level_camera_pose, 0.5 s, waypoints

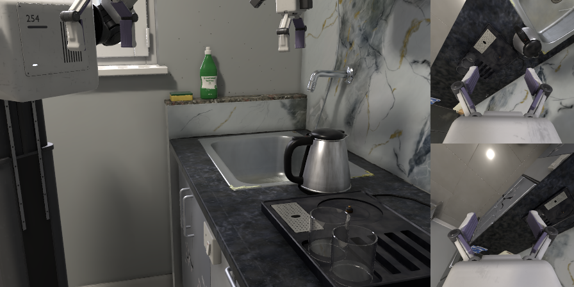R -173 31 662, 0 100 0, 52 0 85, 96. L 190 52 1042, 7 100 1, 54 -5 84, 89. Camera 470, 0 27 96, 100 1 0
R457508416500600500552500585096 L548513510507600501554495584089

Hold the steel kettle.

L552541534533594490570482570073
